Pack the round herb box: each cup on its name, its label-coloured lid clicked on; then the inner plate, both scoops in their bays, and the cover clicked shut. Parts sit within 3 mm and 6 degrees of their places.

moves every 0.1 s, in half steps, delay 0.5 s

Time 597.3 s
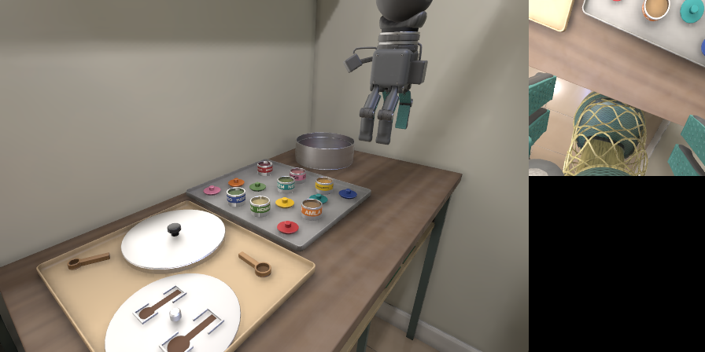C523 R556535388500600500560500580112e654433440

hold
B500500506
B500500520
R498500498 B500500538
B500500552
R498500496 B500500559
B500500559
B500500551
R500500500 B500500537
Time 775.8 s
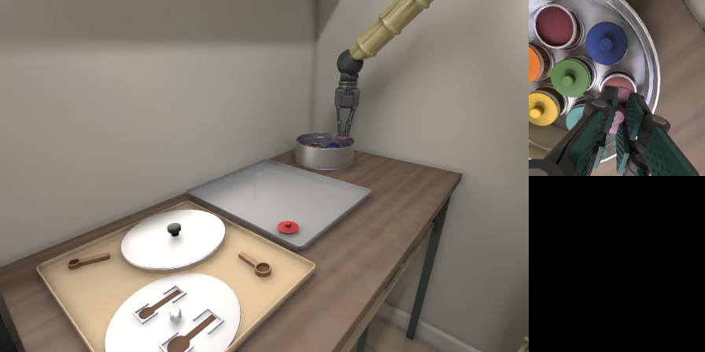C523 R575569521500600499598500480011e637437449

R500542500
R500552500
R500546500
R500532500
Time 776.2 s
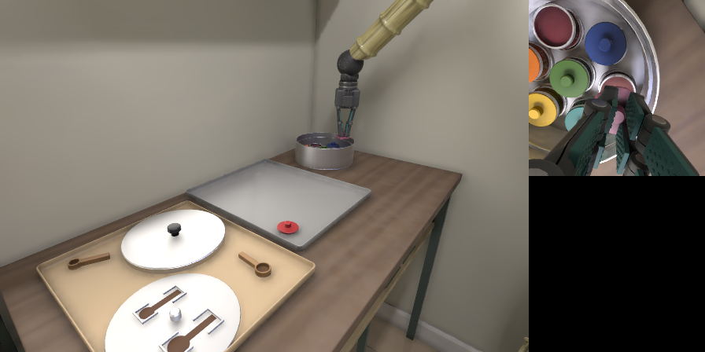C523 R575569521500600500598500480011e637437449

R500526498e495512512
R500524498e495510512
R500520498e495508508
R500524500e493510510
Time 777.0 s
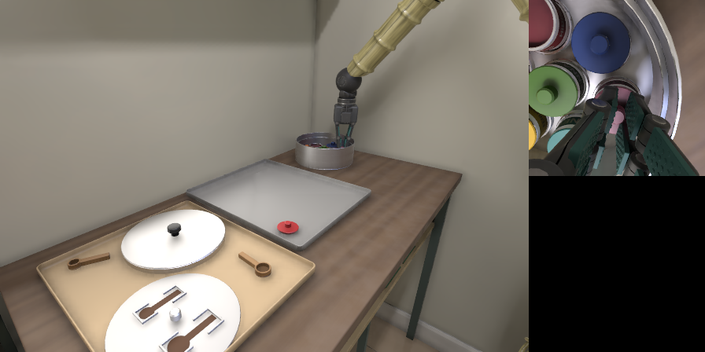C523 R575583521500600500598500480011e632443454

R500502500
hold
hold
R500502500500500500510
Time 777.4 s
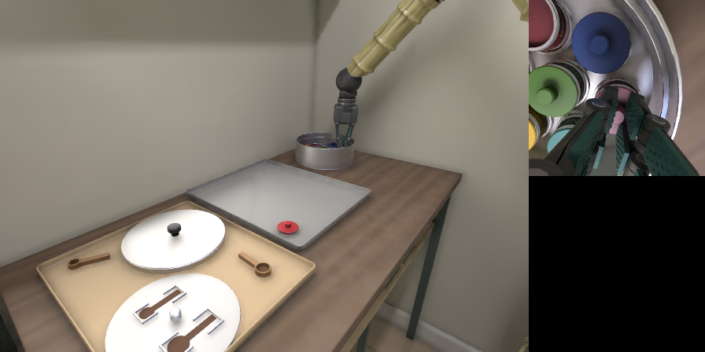C523 R575583521500600500598500480011e632443454

R500502500500500500508
hold
hold
R500490498
R498480498
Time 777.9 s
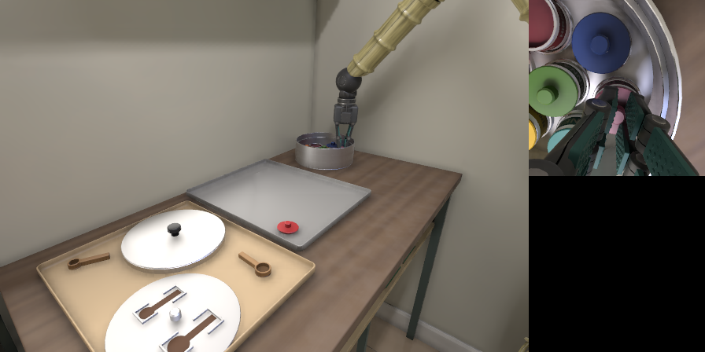C523 R575583521500600500598500480011e632443454

R495462490
R490444477
R477438452500496500500
R463450425500490500500
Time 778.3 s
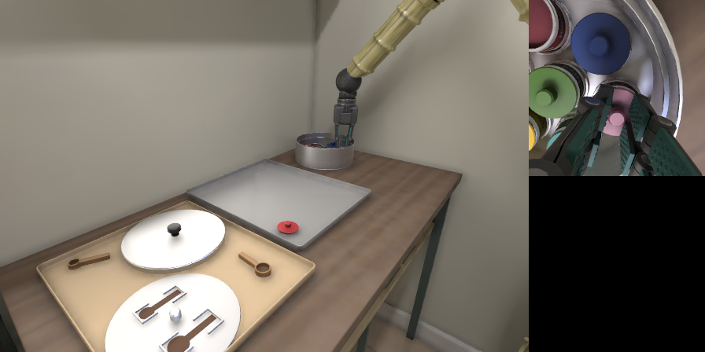C523 R575583521500600500598500480019e632443454

R454470411500482498500e494476449
R451490402500478498500
R451504402500476500506
R451512400498474500500
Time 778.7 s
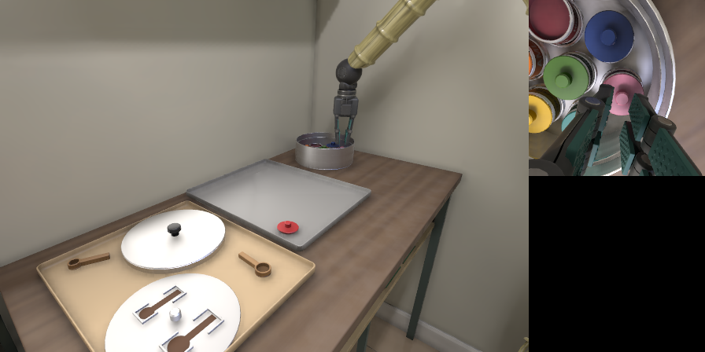C523 R573574517500600500598500480019e634439450

R451512402498472500500
R451514402498474500500
R451512402500474502500e480500473
R451512400500474502500
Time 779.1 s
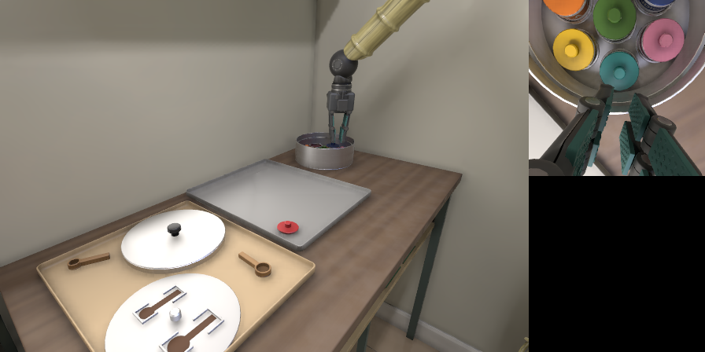C523 R563568498500600500600500494019e632433438

R451512400498474500500
R451512400498474500500
R451514402498474502500
R451514402498474502500
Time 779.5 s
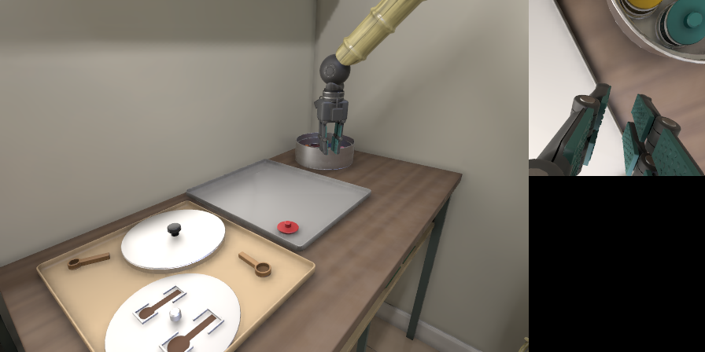C523 R552571477501600500599499514025e627432430

R449514402500474500500
R449514400500474500500e466512472
R451514400498474502500e468514476
R453516404498474502500e466516472
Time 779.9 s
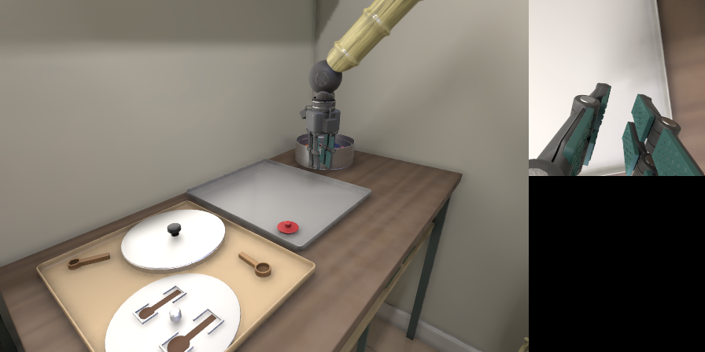C523 R540574455500600500594500533025e621433422

R453516404498474500500e464520469
R451518404498476500500e464520469
R458520417500478502500e466520472
R467518433500482502500
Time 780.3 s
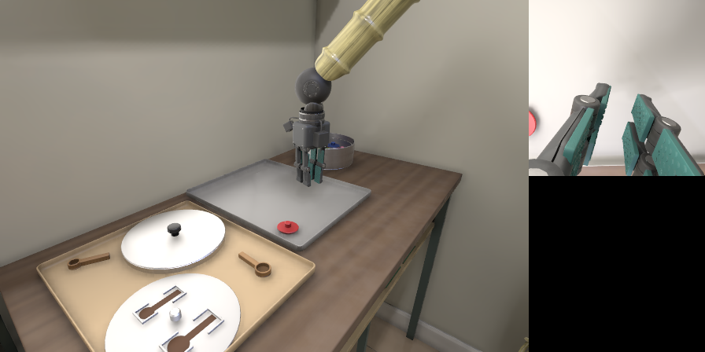C523 R529577434501600501586499551025e613435414

R475516450498486500500
R484514469498490500500
R493510485
hold
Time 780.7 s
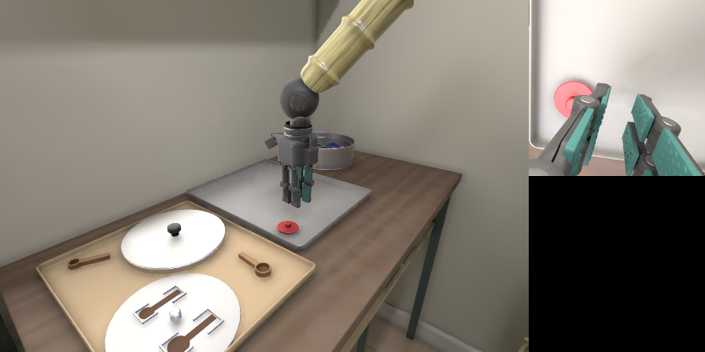C523 R518581414501600500575499566025e605439406

R500500498500500502500
R500500500
hold
R500502500
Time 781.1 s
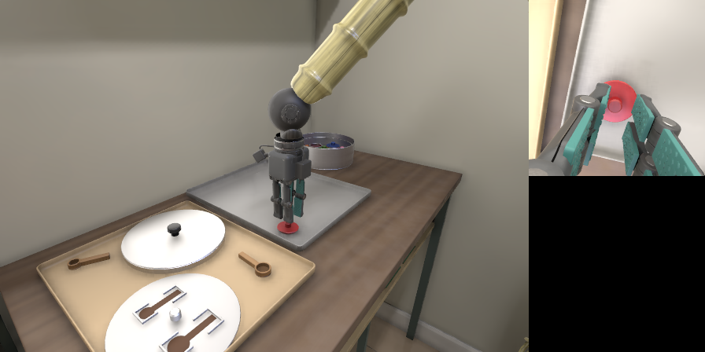C523 R513584404501600500568499573025e599443402

R500508500
R500516500
R498520500
R498520500
R500514500
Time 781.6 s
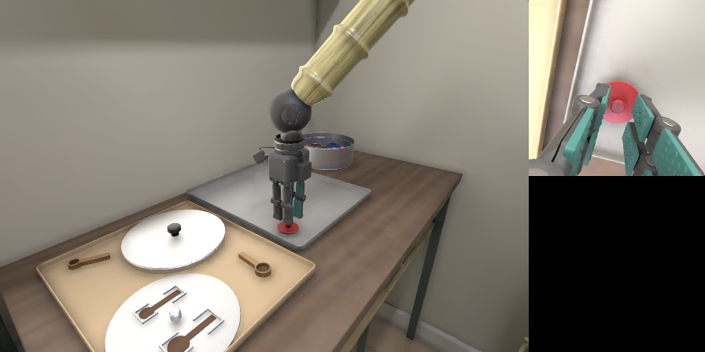C523 R513585404500600500568500573025e599443402

R502508500
R500504500
hold
hold
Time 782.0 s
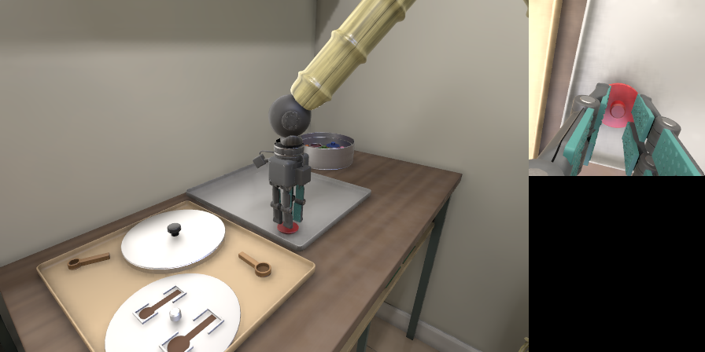C523 R513588404500600500568500573025e597444402

R500498500500500500475
hold
hold
hold
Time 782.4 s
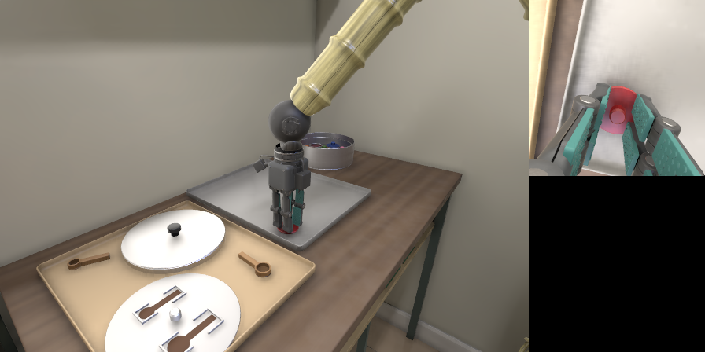C523 R513590404500600500568500573025e596445402

hold
hold
R502490502
R505480510
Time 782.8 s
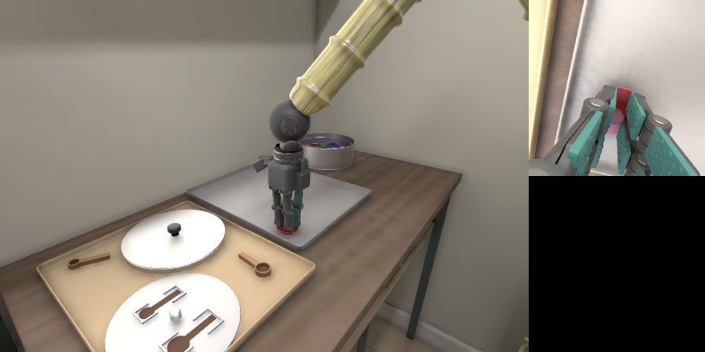C523 R513590404500600500568500573012e596445402

R510468533
R514462555
R521462576
R526466590500502500500
R527470598500506500500
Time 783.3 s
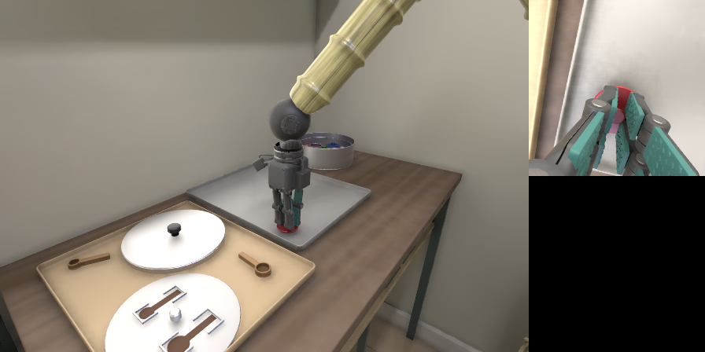C523 R513588405500600500568500573011e596445402

R527474600500508498500
R529478600502510498500e532492552
R527480600502510500500e533494550
R529480602502510500500e533496548
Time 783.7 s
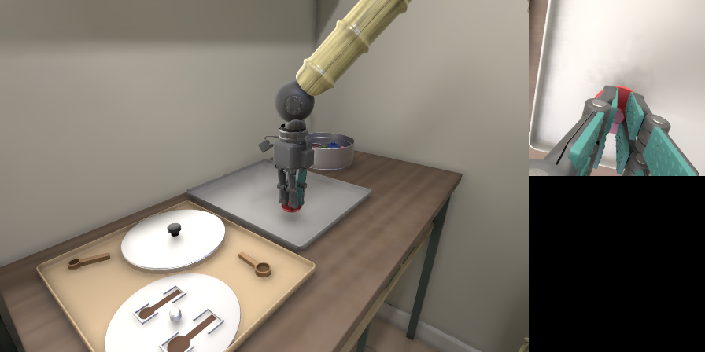C523 R517581418500600500568501573011e603441409

R529480600500510500500e531498546
R529482600500510500500e529500546
R529484600502510498500e527504546
R529486602502508498500e527506546
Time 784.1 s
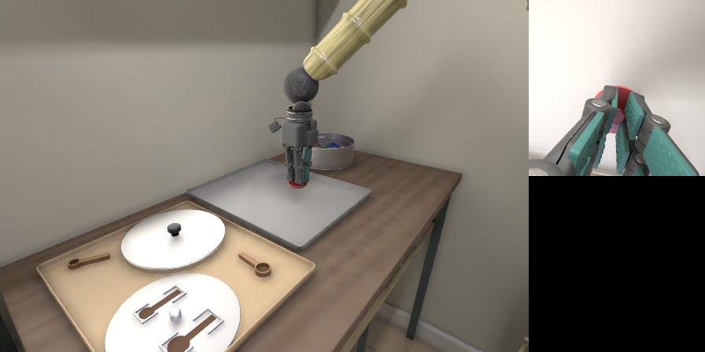C523 R524576440500600500573500569011e611439421

R527486602502508500500
R529486602500510500500
R529484600500510500500
R529486602502510500500
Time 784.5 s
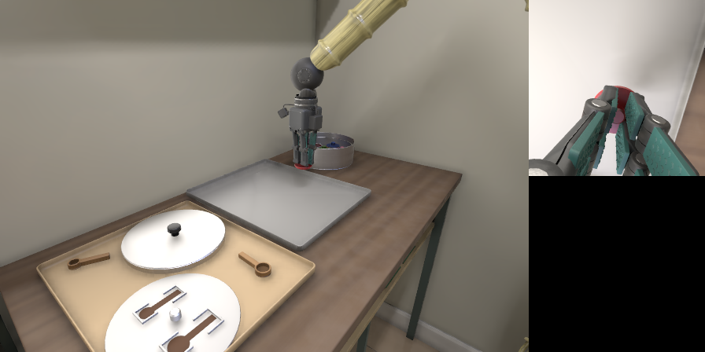C523 R530572462500600499578501563011e618438432

R527486602502510500500
R527488600502508500500
R529490600502508500500e521520546
R529492602502510500500e521524548
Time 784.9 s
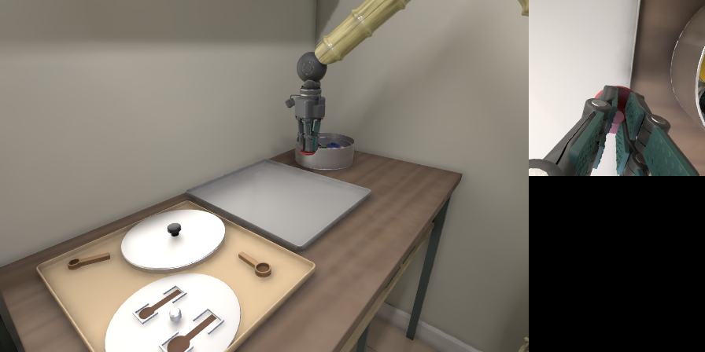C523 R537569484500600499582501558011e624440443

R529494600500510500500
R527496596500508500500
R526498592502508500500
R523504576502508500500
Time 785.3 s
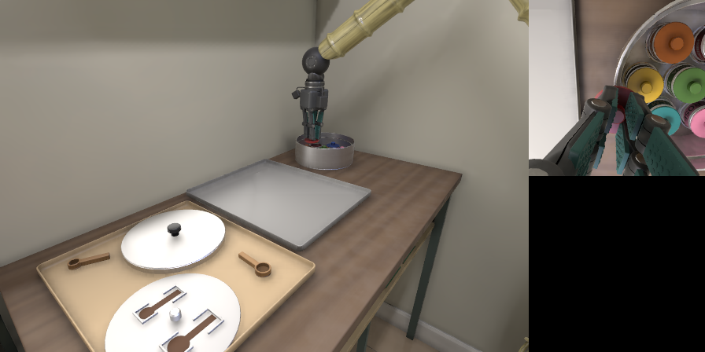C523 R544566506500600499585501552011e629443452

R518512559502506498500
R509514537502504500500
R505512518
R504508504
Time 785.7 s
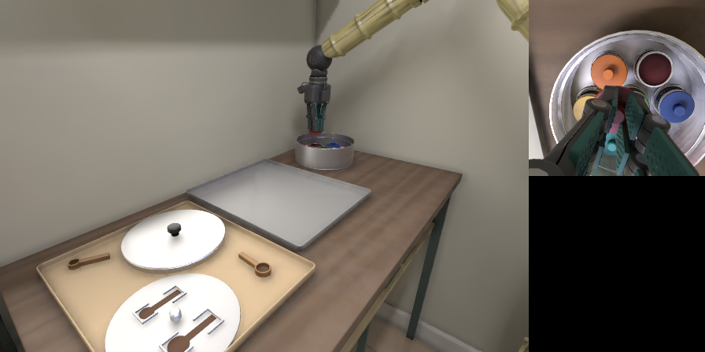C523 R550565528500600499589501546011e634449463

hold
hold
hold
hold
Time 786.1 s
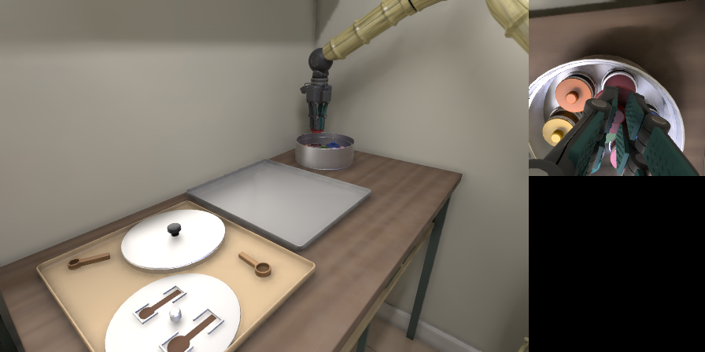C523 R554568539500600500591500542011e634454469

hold
R498498498
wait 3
R500510498
R500524500
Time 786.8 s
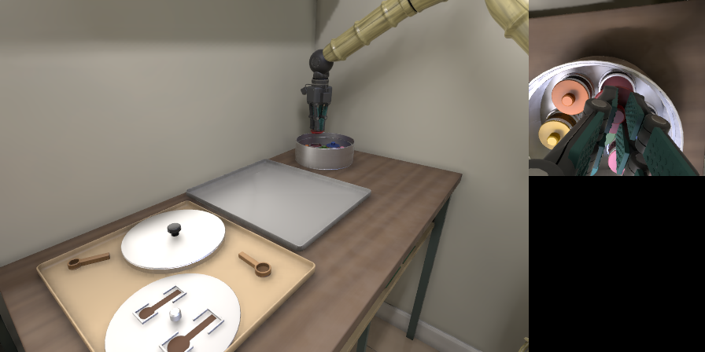C523 R554568540500600500591500542011e634454469

R498542500
R498552500
R500548500
R500534498e495516514
R500526498
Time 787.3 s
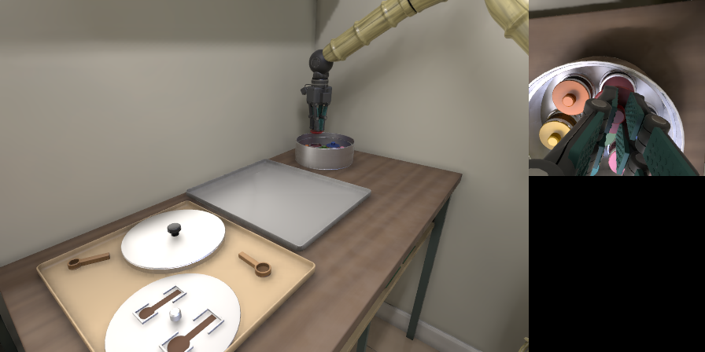C523 R554569540500600500591500542011e633455470

R500522498
R500520500
R500526500
R500528502
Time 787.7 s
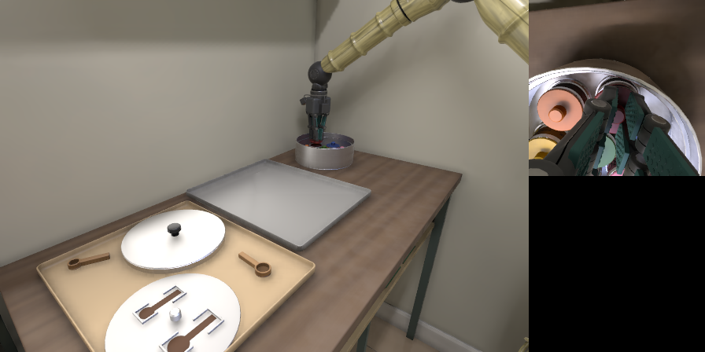C523 R554579540500600500591500542011e630459472

R500526502
R500516502
R500506500
R500504500
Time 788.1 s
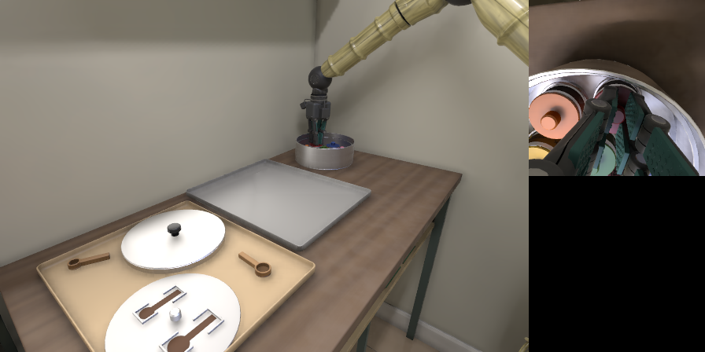C523 R554583540500600501591500542011e630460473

hold
hold
R500500500
hold
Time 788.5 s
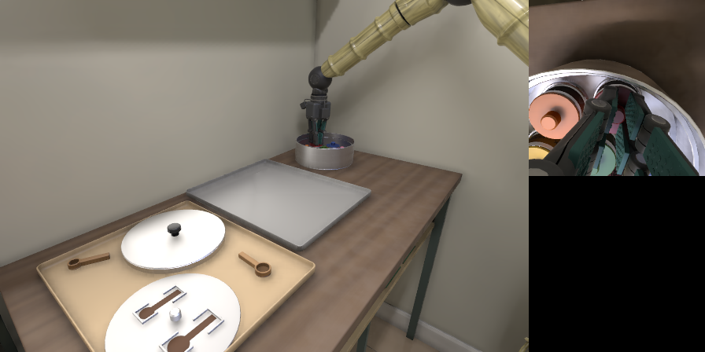C523 R554583540500600500591500542011e630460473

hold
hold
hold
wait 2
R500498498
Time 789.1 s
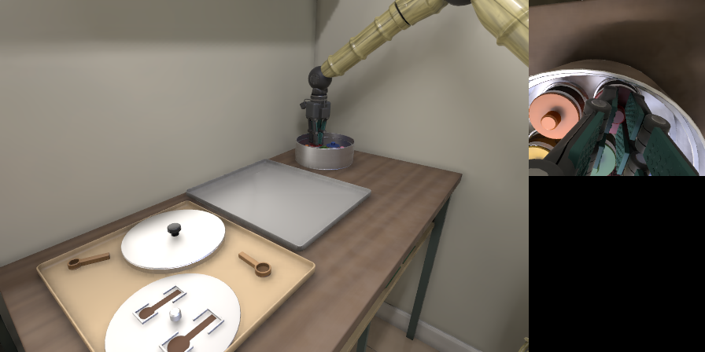C523 R554582540500600500591500542011e630460473

R500498498500500500510
R500498500500500500508
hold
R500500498
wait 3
R500496500
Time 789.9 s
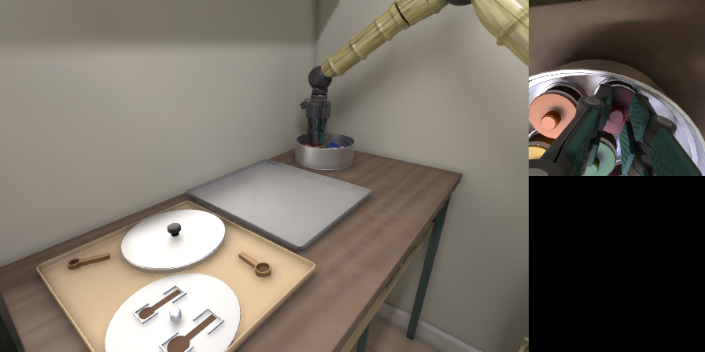C523 R554582540499600500591500542019e630460473

R500486500e500488500
R500472498e500474500
R500460498e500462500
R500452498e500456498
R500446498e502454496
R500454498e500458498
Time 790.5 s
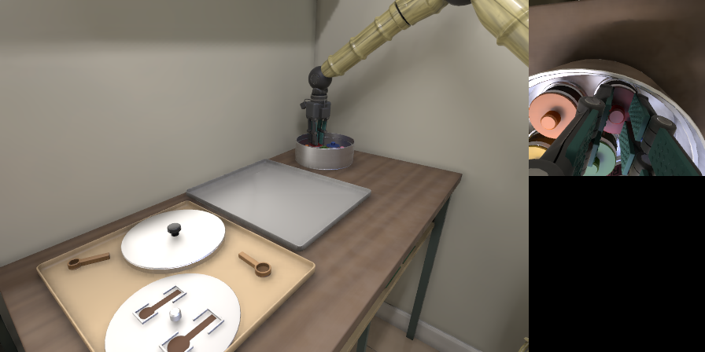C523 R554582540500600500591500542019e630460473

R500460498e500460500
R498460500e500460502
R500458500e500460500
R500460498e500460500
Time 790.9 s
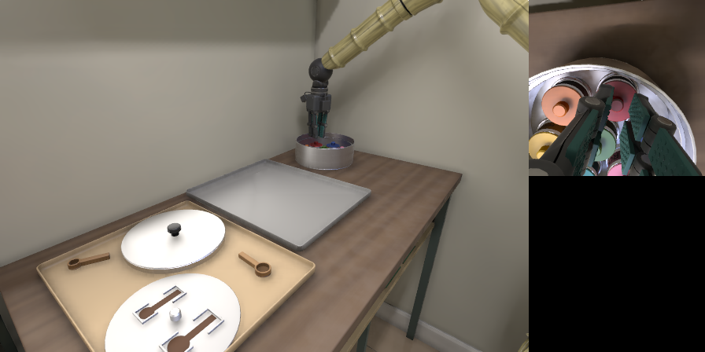C523 R554574540499600500591500542019e630452473

R500458498e500458500
R500456498e500458500
R500458500e500460500
R500460498e500460500
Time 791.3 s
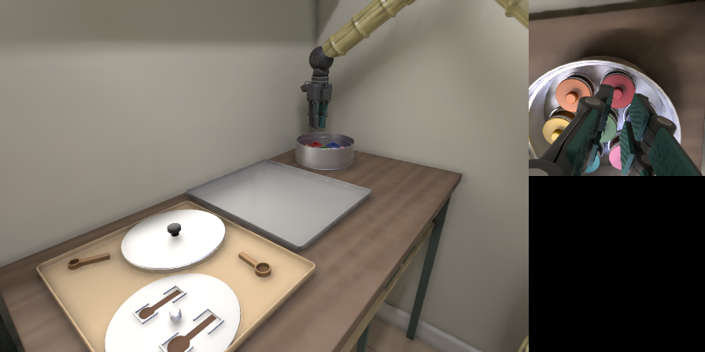C523 R554565540500600500591500542019e631443473

R500460498e500460500
R500460498e500462500
R500460500e500462500
R500466500e498464502
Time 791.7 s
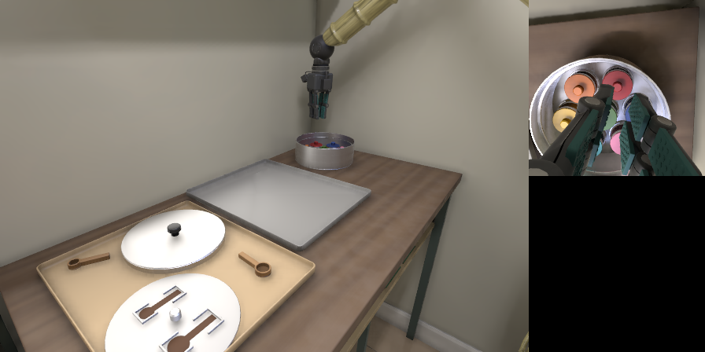C523 R554556540500600500591500542019e631434473

R500478498e496472504
hold
hold
hold
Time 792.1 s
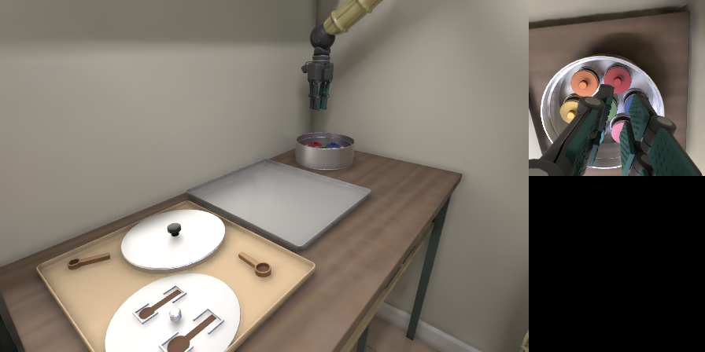C523 R554547540500600500591500542019e631426473

hold
hold
R495498488500500500511
R490502475500502500500
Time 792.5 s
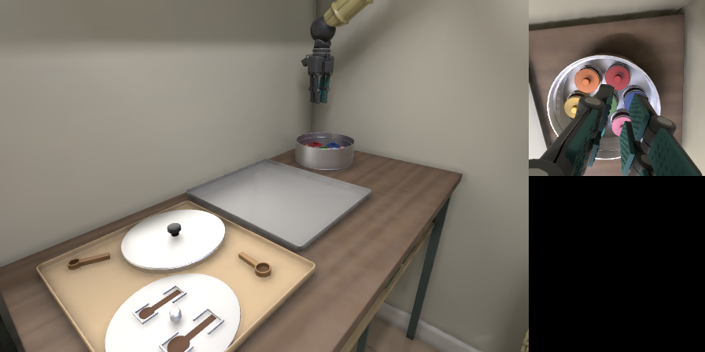C523 R554542540500600500591500542019e630420473

R483504457500504500500
R474504436500506500500
R468504418500508500500
R463506405500508500500
